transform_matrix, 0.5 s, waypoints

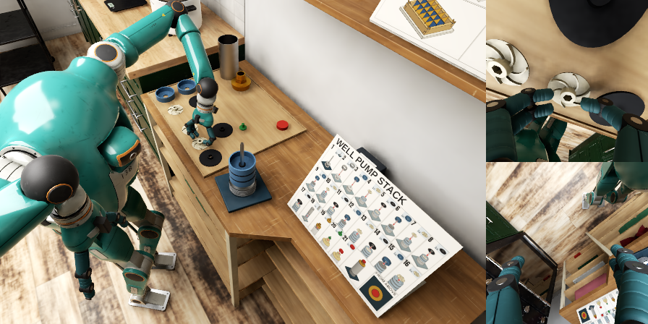R 254 -360 1135, 0 -1 -100, 0 100 -1, 126, tips 0 -75 146, 12 74 147, -12 74 147. L 290 271 827, -19 -16 -97, 85 -53 -8, 35, tips 0 27 129, 12 -25 130, -12 -26 131. Base. Camera 558 -613 1730, -7 66 -75, 99 10 -1
right matrix: -1.000 0.003 0.000 0.254 0.003 1.000 -0.006 -0.360 0.000 -0.006 -1.000 1.135; gripper: 0.126; thumb: 0.000 -0.075 0.146; index: 0.012 0.074 0.147; middle: -0.012 0.074 0.147
left matrix: 0.497 0.846 -0.194 0.290 0.833 -0.528 -0.165 0.271 -0.242 -0.080 -0.967 0.827; gripper: 0.035; thumb: 0.000 0.027 0.129; index: 0.012 -0.025 0.130; middle: -0.012 -0.026 0.131
base: 0.000 0.000 0.000

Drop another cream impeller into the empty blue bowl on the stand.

right matrix: -1.000 0.003 0.001 0.255 0.003 1.000 -0.006 -0.359 -0.001 -0.006 -1.000 1.136
left matrix: 0.490 0.851 -0.191 0.290 0.838 -0.520 -0.167 0.271 -0.241 -0.078 -0.967 0.817; gripper: 0.034; thumb: 0.000 0.025 0.130; index: 0.012 -0.023 0.130; middle: -0.012 -0.023 0.131
